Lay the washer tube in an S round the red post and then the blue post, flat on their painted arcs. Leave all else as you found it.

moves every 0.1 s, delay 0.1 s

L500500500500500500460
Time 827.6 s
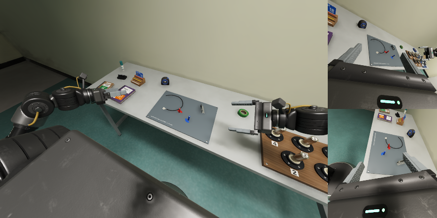C549 R574601327426550546529462588110e645583239 L446595363578527557563459434110e365606277

L502501501500499500460
L506503504499498501460
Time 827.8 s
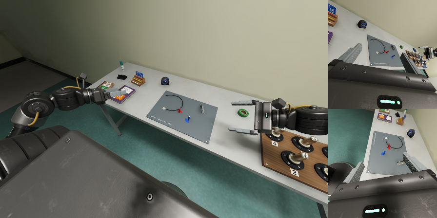C549 R574601327426550546529462588110e645583239 L446595363578527557563459434104e365606277

L516507510498495503460
L527512518496490505460
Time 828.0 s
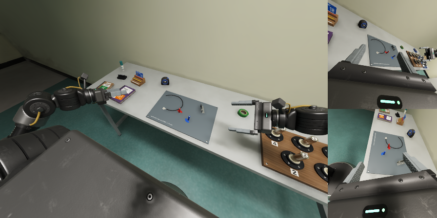C549 R574601327426550546529462588110e645583239 L447596364577528558564459435083e365606277

L536516522494487507464
L539518524494486507500
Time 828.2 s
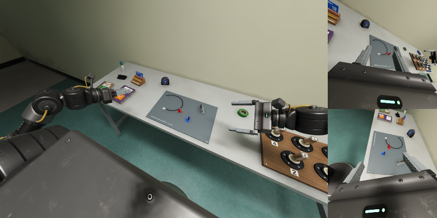C549 R574601327426550546529462588110e645583239 L455600369570534563572460443047e366604288

L538517523494487507500
L532516520495488506500
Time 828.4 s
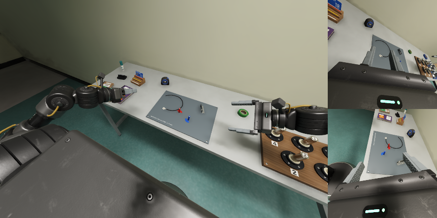C549 R574601327426550546529462588110e645583239 L462603374562540567578461451040e367599300

L525513516495489506500
L522513514496490505500
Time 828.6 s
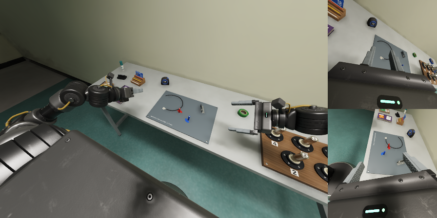C549 R574601327426550546529462588110e645583239 L467606377556544570583463458040e370595311

L522511515496491505500e534494551
L524512515496491505500e545502553
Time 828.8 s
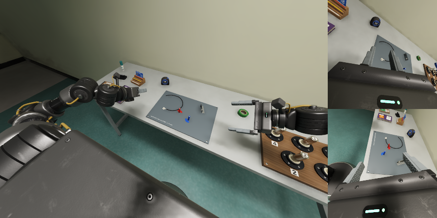C549 R574601327426550546529462588110e645583239 L471608380550548573586464464040e376593321

L525511516496491505500
L526512516496491505500
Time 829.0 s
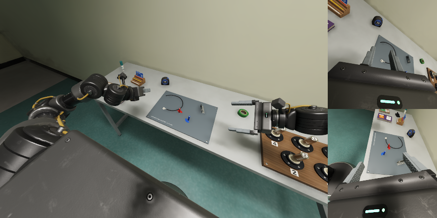C549 R574601327426550546529462588110e645583239 L476610382544551574589466470040e385594331

L526510515496492505500e555481551
L523509513496493505500e545461547
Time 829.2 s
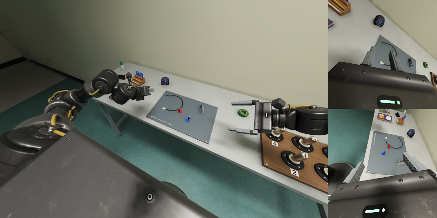C549 R574601327426550546529462588110e645583239 L481613385539554575592468476040e396592340

L518508512497493504500e535446540
L516508510497493504500e536444535
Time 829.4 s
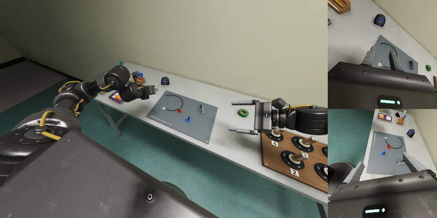C549 R574601327426550546529462588110e645583239 L485614388533556576594470481040e402582348

L516508509497493504500e540446531
L518509511496493504500e545448526
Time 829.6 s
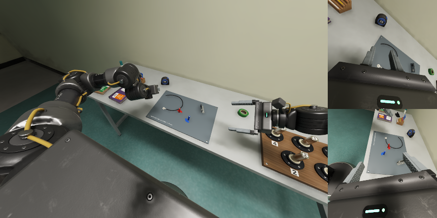C549 R574601327426550546529462588110e645583239 L487615389530558576595471484040e406577351

L524513515495491505500e560447523
L531517520494488507500e577451522
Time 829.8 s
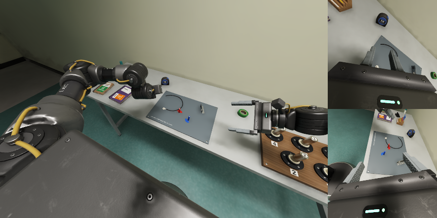C549 R574601327426550546529462588110e645583239 L492618392523561576596474491040e419563359

L538518524493485509500e591460515
L543520526492483510500e596470505
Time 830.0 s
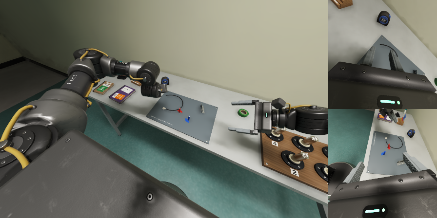C549 R574601327426550546529462588110e645583239 L499621397513565575598479501040e436555362

L545522525492482510500e598478495
L546522525492482509500e600485486
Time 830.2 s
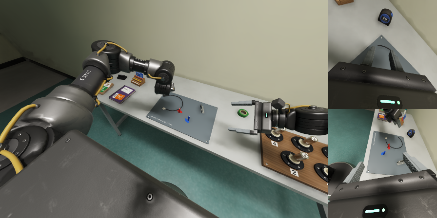C549 R574601327426550546529462588110e645583239 L505624401503568573598484510040e445552362

L545521523493483509500e598492476
L542519521493485508500e590505470
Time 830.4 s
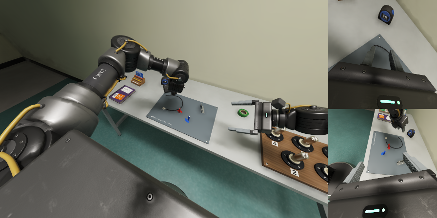C549 R574601327426550546529462588110e645583239 L515629407488572569596492526040e472548358

L535515515494489506500e571514471
L523511509496493504500e547517477
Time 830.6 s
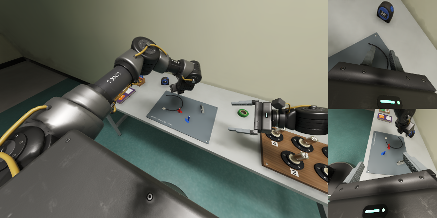C549 R574601327426550546529462588110e645583239 L521631410480573565594497533040e481549355

L511508503497497502500
hold
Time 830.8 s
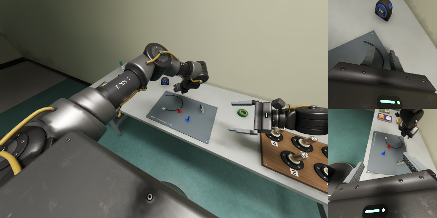C549 R574601327426550546529462588110e645583239 L525633412475574563593500537040e493553349

L501502499499500500500
hold
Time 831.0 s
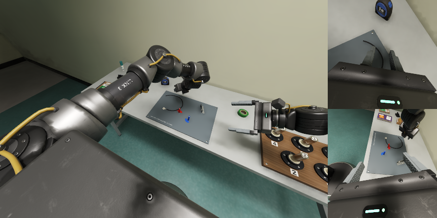C549 R574601327426550546529462588110e645583239 L525633412475574562593500537040e494553349

L501501499
L500503500
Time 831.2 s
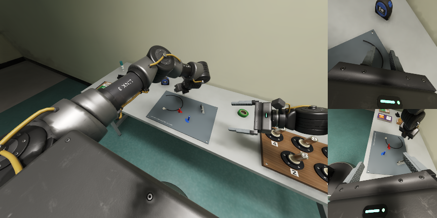C549 R574601327426550546529462588110e645583239 L525633412475574562593500537040e494553348

L498509502
L496517505500501500500
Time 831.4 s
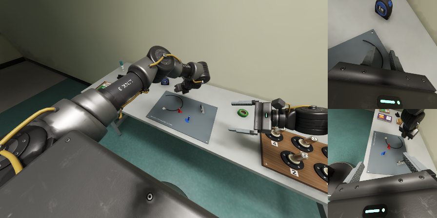C549 R574601327426550546529462588110e645583239 L525634412475574562593500537040e494554348

L494528508500502500500
L493535511500503500500
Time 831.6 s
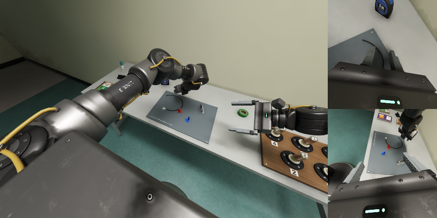C549 R574601327426550546529462588110e645583239 L524639414476574562593500536040e493558349

L494535509
L496528506e498525499
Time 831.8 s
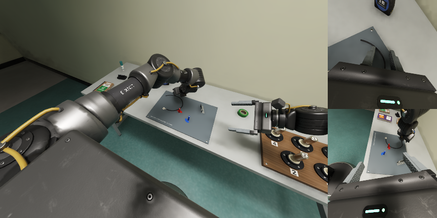C549 R574601327426550546529462588110e645583239 L523646416477575562594500535040e493563348

L499518503e497519499
L499510501e497511500
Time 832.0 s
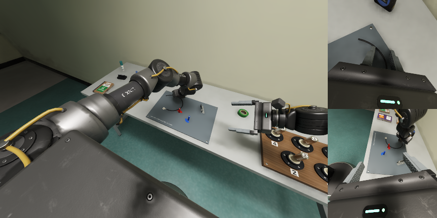C549 R574601327426550546529462588110e645583239 L523650416477575562594500534040e493567348

hold
hold
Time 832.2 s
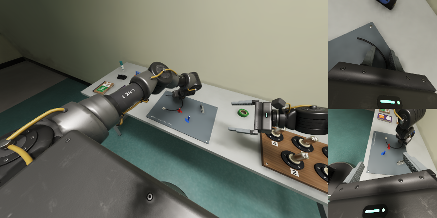C549 R574601327426550546529462588110e645583239 L523650416477574563594500534040e493567348

L500501500
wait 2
R500500500 L500501500500500500460
hold
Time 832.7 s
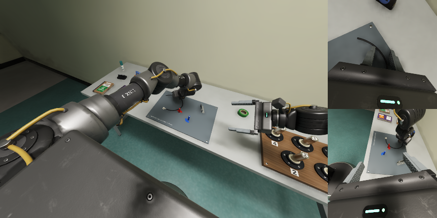C549 R574601327426550546529462588110e645583239 L523650417477574563594500534040e493568348

hold
hold
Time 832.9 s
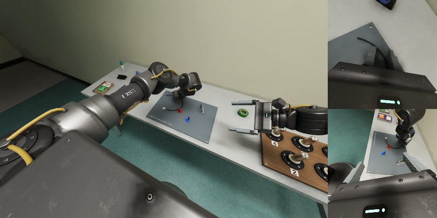C549 R574601327426550546529462588110e645583239 L523650417477574563594500534027e493568348

hold
hold
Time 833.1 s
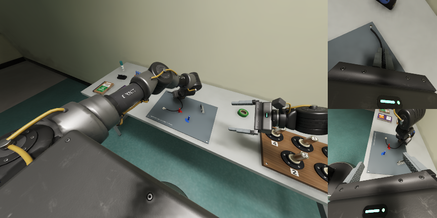C549 R574601327426550546529462588110e645583239 L523650416477574563594500534003e493568348

hold
L500499500500501500500
